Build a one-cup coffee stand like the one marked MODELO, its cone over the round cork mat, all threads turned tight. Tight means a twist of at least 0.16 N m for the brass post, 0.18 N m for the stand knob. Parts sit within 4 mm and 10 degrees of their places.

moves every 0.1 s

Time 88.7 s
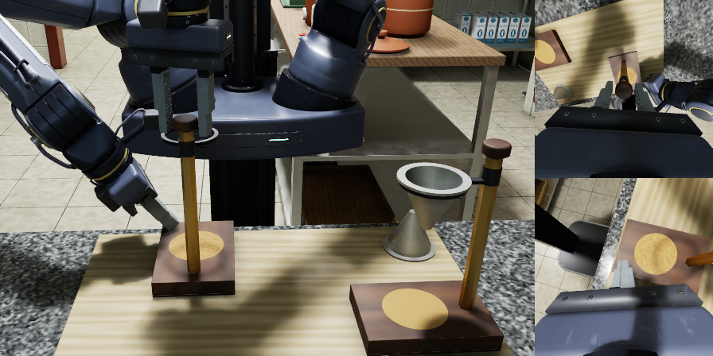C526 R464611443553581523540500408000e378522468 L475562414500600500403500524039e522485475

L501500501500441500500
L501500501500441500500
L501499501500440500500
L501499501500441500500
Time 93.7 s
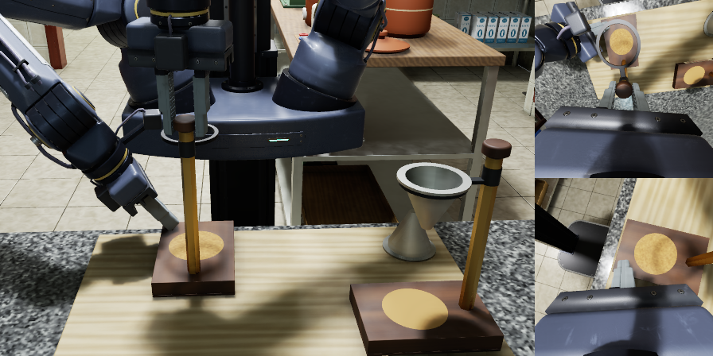C526 R464611443553581523540500408000e378522468 L475562414500600500599500484032e536496463

hold
hold
hold
hold
R500500502500499500500 L501493501
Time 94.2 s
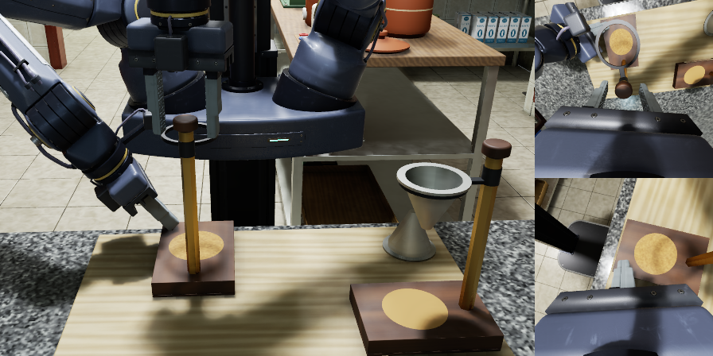C526 R464611443553581523540500408000e378522468 L475563414500600500599500484056e536496463

R500490502499498498500 L501483501
R503479503493493490540 L504477503
R507470505485485478540 L511477506
R510468507478480468540 L524489509500500500530
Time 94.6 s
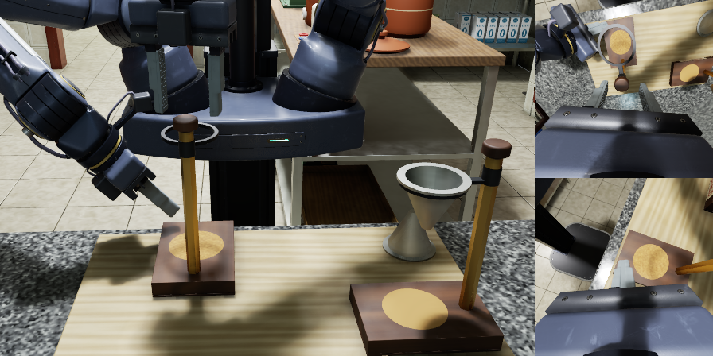C526 R465604444563575522549484414000e372526474 L477555415500600500599500484056e537493466

R512467508473479463540e464570538 L538506512e536491509
R513467508468482462540 L548519515e544492512
R514467509465486462540 L552525517e544492515
R513466510462490462540 L555528519e543493518
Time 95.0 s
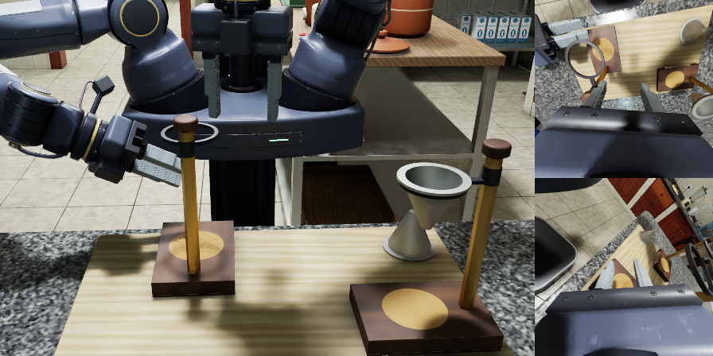C526 R470590447590541516543426449042e360556490 L495561421500600500599500484069e554489471

R512466510461494463540 L555529519
R512463512466498470539 L553528518500499500500
R514455515474501477500 L554529518500498500500
R515452518485502487500 L553528518500497500500
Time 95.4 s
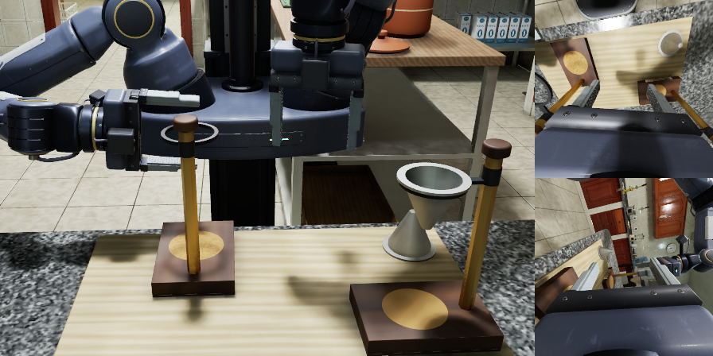C526 R475574451600505509505400494096e364584503 L518573428500600500599500485086e569486481

R515453519494501494500 L554529518500496500500
R513461517e500494489 L553529517500496500500
R510473512e502499490 L553529517500496500500
R506484508 L550531517500497500500
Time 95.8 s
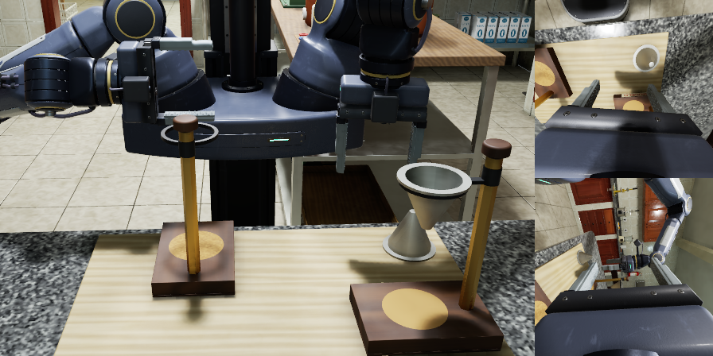C526 R480558458600500508500400500096e364583500 L540586435499600500600501491086e580486489

R503493504 L544533515500497499500
R501498502 L532532512
L517525507500499500500
L506515503500499500500
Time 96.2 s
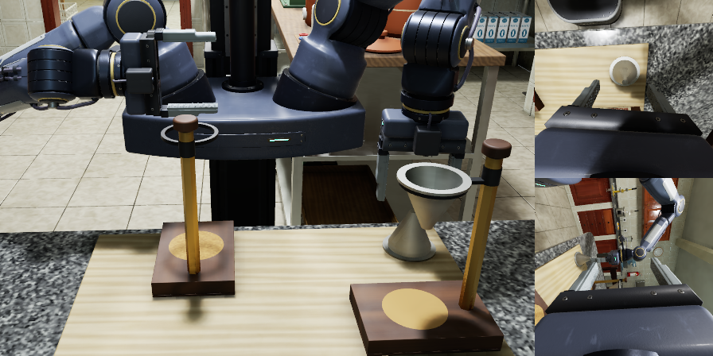C526 R481556459600500508500400500096e364582500 L553598440500600500600500493086e585489491

L502508501
hold
hold
hold
hold
